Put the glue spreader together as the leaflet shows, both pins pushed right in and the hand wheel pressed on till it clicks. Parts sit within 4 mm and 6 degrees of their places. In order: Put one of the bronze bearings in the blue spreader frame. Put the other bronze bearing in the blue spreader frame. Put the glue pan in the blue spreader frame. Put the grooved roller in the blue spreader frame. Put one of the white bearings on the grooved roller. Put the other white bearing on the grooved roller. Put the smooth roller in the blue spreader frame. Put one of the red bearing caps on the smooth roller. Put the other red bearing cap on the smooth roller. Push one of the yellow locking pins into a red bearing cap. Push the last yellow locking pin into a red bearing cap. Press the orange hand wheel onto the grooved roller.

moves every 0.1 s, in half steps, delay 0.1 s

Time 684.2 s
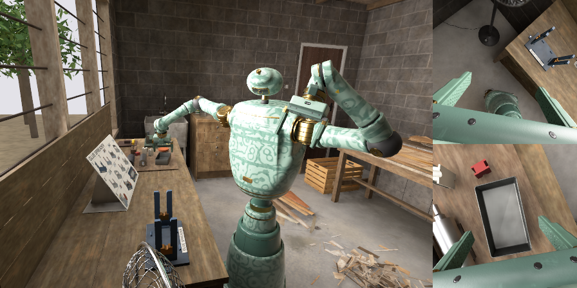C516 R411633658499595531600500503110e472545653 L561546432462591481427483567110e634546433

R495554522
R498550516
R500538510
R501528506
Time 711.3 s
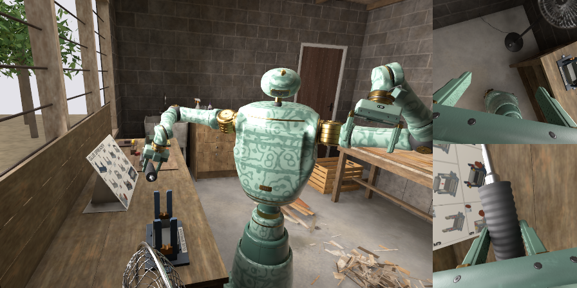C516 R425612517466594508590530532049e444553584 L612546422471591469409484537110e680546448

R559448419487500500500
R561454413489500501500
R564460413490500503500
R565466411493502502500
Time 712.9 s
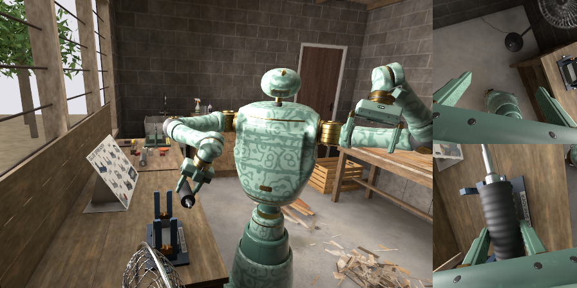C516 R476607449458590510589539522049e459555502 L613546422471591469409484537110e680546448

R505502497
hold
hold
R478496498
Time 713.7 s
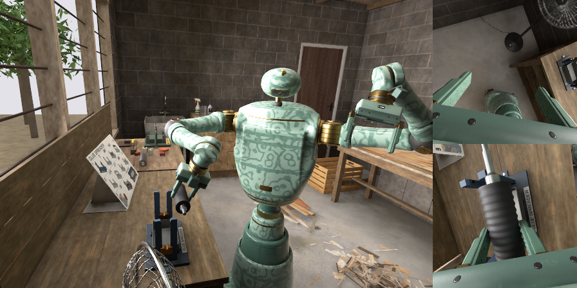C516 R466608446458590512590539522049e457559504 L613546422471591469409483537110e680546448

R451544491
R477564497502500501500
R494572501
R503574502
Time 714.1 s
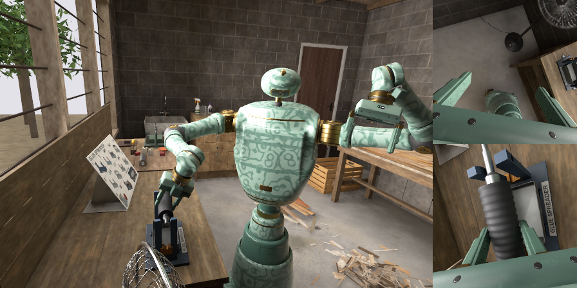C516 R457619444458590513590539522049e457568505 L613546422471591469409483537110e680546448

R504574501
R504564501
R504550501e513544503
R504534501
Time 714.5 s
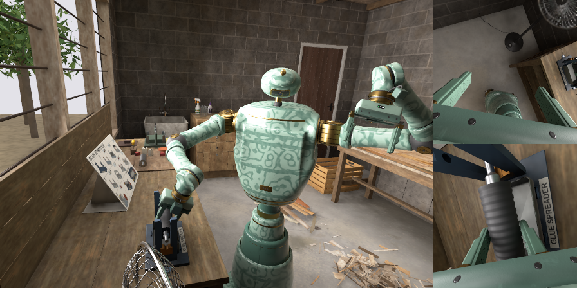C516 R457634444458590513590539522049e460577505 L613546422471591469409483537110e680546448

R504522501
R504508501
R506502502
hold
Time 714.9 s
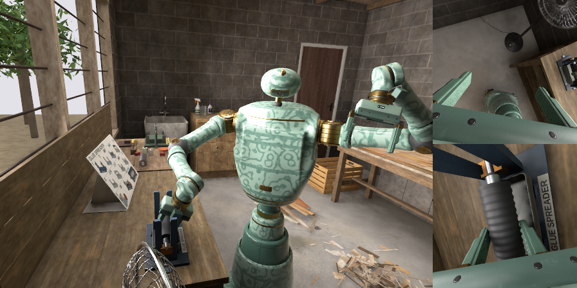C516 R457638444457589513589540522050e461580505 L613546422471591469409483537110e680546448

hold
R502494501500500500500
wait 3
R502498501500500500510
R502500501
R506504502
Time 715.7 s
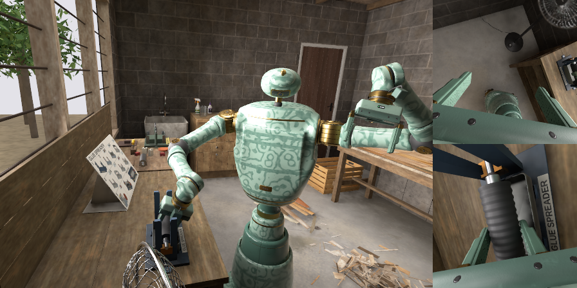C516 R456638444457590512589540522059e461580505 L613546422471591469409483537110e680546448

hold
hold
hold
hold
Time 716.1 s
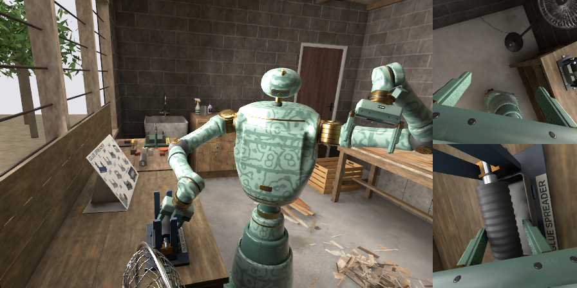C516 R457639444457590513589540522059e461580505 L613546422471591469409483537110e680546448

R500482503
R499456502
R499426502
R498404506498502499484
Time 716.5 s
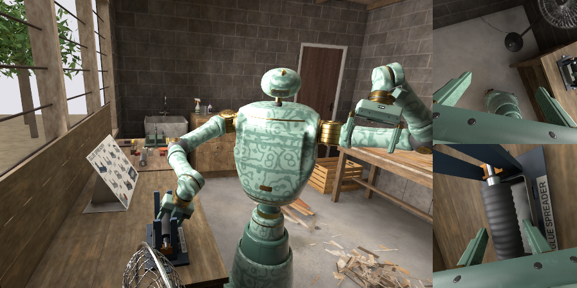C516 R457635444457590512589540522059e460578505 L613546422471591469409483537110e680546448

R489394520494504498500
R480396538488508496500
R470408558483512496500
R461420571478514495500
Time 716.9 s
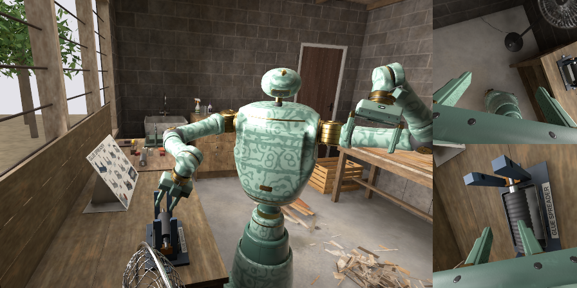C516 R455615448459591509590539518043e453566510 L613546422471591470409483537110e680546448

R458428579475516493500
R456434580475518493500
R454440584477520494500
R451448591477520494500
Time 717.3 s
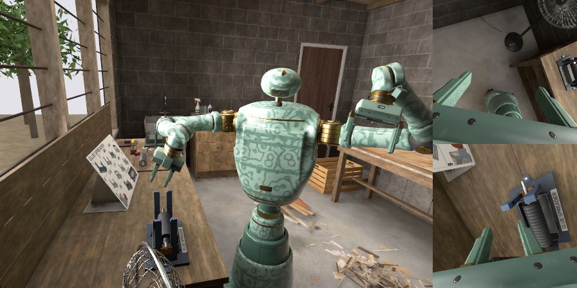C516 R447599463462593497593538501043e442558530 L613546422471591470409483537110e680546448

R447462596478522495500
R445478602481524498500
R443498603488524498500
R446516603493524499500
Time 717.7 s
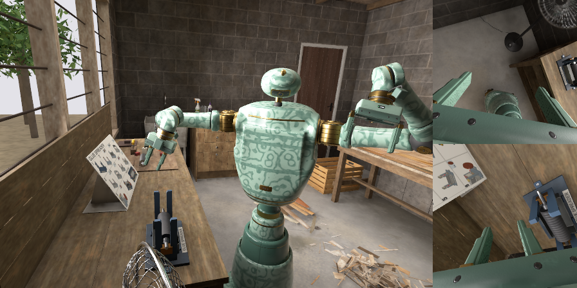C516 R435591484464592488592534479043e439555562 L613546422471591470409483537110e680546448

R447532601496526502500
R449542600499526502500
R450548595502524501500
R453550591502522501500
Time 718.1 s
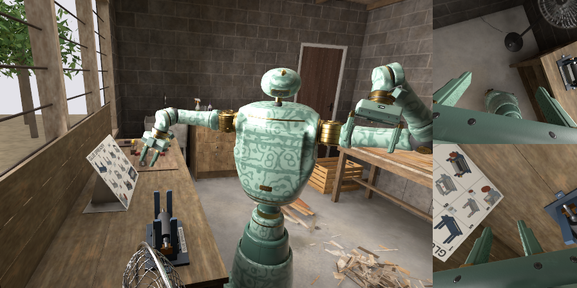C516 R425596502461592491587533464043e442554578 L613546422471591470409483537110e680546448

R462542577502518501500
R471532559502514501500
R484518533502508501500
R493506512502504501500
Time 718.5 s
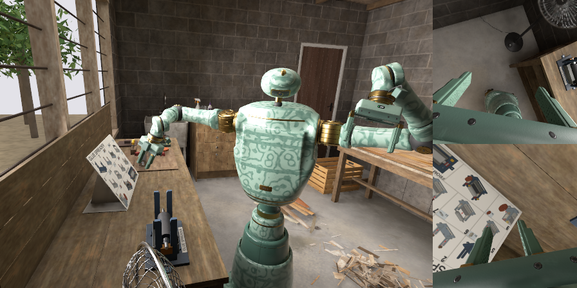C516 R416606519460591498581535452043e448552591 L613546423471591469409483537110e680546448

R499500502
hold
hold
B499497497
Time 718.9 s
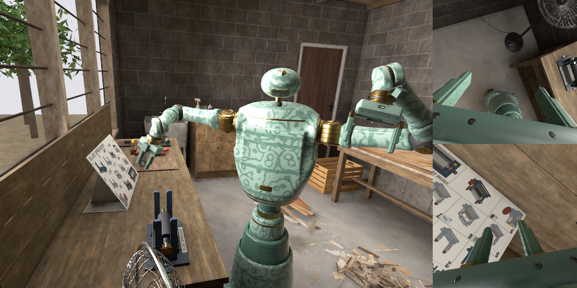C516 R415606520459591499580535452043e448552591 L613546422471591469409483537110e680546448

B497490489
B495482478
B493474468
B490466460
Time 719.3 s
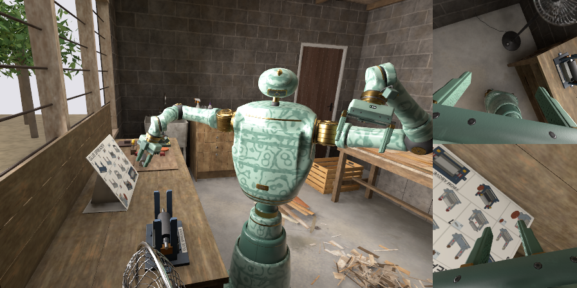C516 R411606529459591501578535449043e446552598 L604546424470591471410483541110e674546447

B488461454
B487458450
B486456448
B486457449
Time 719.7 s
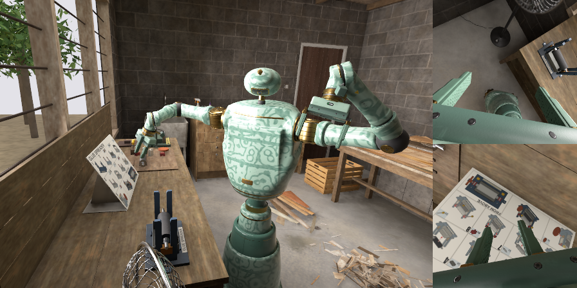C516 R396606569460591507569535437043e442552633 L571546435466591476418483554110e642546447

B487459451
B489463455
B491469463
B493476472
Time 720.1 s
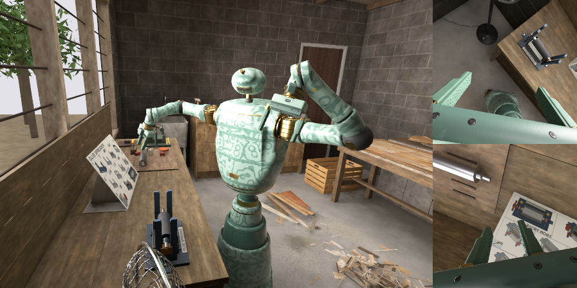C516 R390606600461591511562535429043e443552655 L547546447463591480425484564110e622546449

B496484482
hold
hold
hold
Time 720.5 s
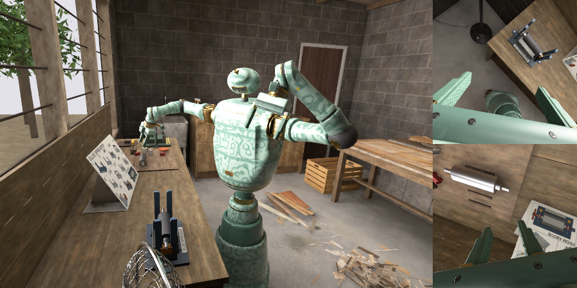C516 R388606612461591513558535427043e444552668 L539546452462591481427484567110e611546452

hold
hold
hold
hold
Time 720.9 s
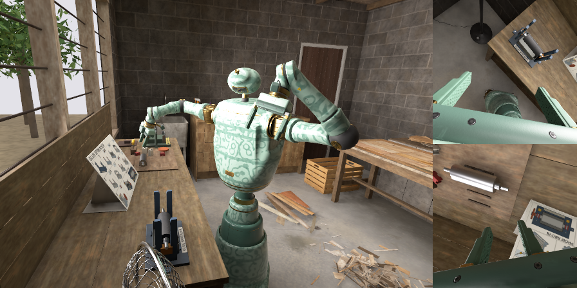C516 R388606612461591513558535427043e444552667 L539546452462591481428484567110e611546452

hold
R497504523497504500500
R492508552496510502500
R489514581493516502500
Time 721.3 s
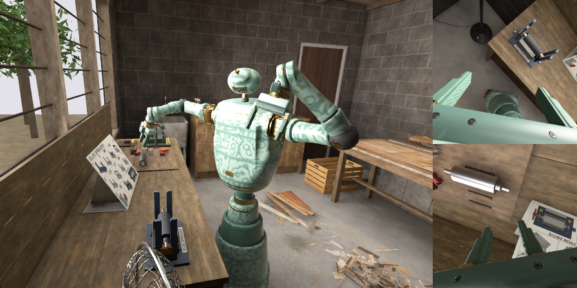C516 R387607616461591513556534424043e447551670 L539546451462591482428483567110e611546452

R487516597490520503500
R484518610489524504500e561494539
R483520612489524504500
R484520610489524504500
